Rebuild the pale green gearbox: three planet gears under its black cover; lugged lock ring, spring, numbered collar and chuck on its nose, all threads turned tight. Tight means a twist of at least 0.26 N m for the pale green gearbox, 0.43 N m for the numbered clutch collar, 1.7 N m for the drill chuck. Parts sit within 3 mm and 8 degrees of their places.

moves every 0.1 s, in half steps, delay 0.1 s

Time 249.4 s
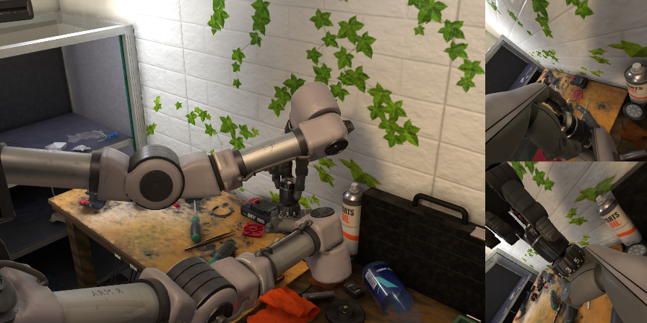C525 R511651496416515552554516583001t528559605i526608622m505544611r489554622l460602603e483620395 L523630493493599486537489408053t515487625i523420625m505420625r489460566l473462559e462598446

L503500500500514497500t500496500i500505500m500505500
L503500500499528496500t500496500i500505500m500505500
L502502499495562491500t500496500i500505500m500505500
L500502500494592487500t500495500i500505500m500505500
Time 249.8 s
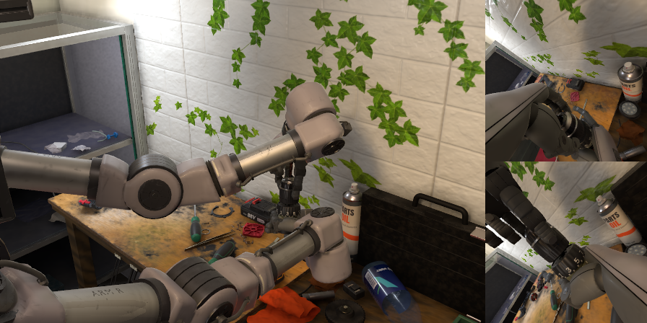C525 R511651496416515552554515583001t528559605i526608622m505544611r489554622l460602603e483620395 L523630493494599486526488404041t515482625i523426625m505426625r489460566l473462559e461603445

L499500498492606485500t500493499m500503499
L499500498492608485500t501476493i499511497m500509496r500500498l500500498
L500500500494612484500t503461486i499519494m500517493r500500497
L500498500494612484500t504459483i498522493m500520492r500500497l500500497
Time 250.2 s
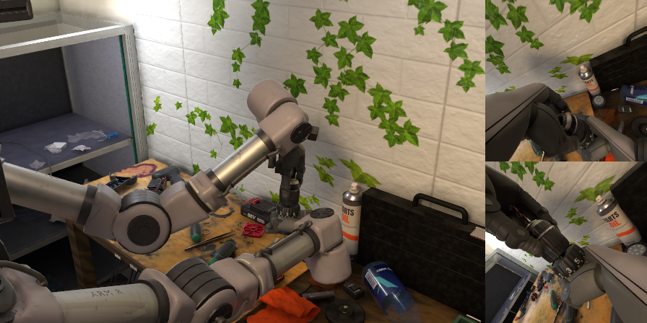C525 R511651496416515552554515583001t528559605i526608622m505544611r489554622l460602603e482620395 L523630493493599485453484413037t515480624i523428626m505428625r489460565l473462559e455618443

L500498500493612483500t504459483i498524493m500522492r500500497
L500498500491610484500r500500497l500500498
L500498500491612484500r500500497l500500498
L498498501492612485500t505459483r500499497l500500498
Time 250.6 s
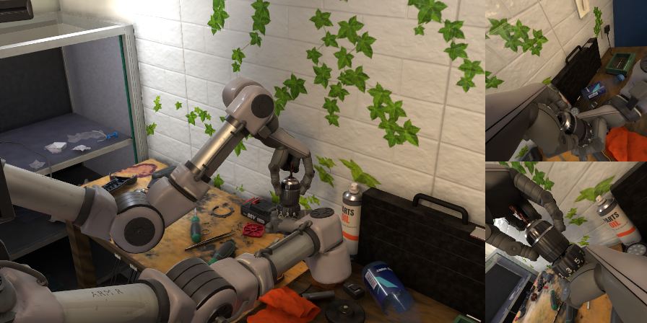C525 R511651496416515552554516583001t528560605i526608622m505544611r489554622l460602603e482620395 L523630492494599486403490477035t515478624i523428625m505429625r489460561l473462556e449623454

L498500501491610487500
L498500501491610487500r500499498l500499498
L498498501492592488500
L498498501492572491500r500499498l500499498
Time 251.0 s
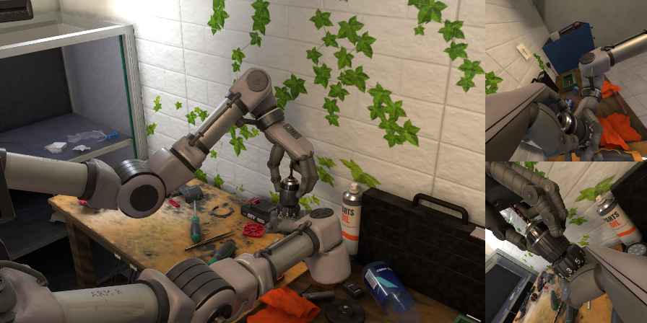C525 R511651496416515552554515583001t529560605i526608622m505544611r489554622l460602603e482621395 L523630492494599487417502556035t515478624i523429625m505429625r488459558l473462553e449613470

L498500501496540495500
hold
L497500500r500499499l500499499
hold
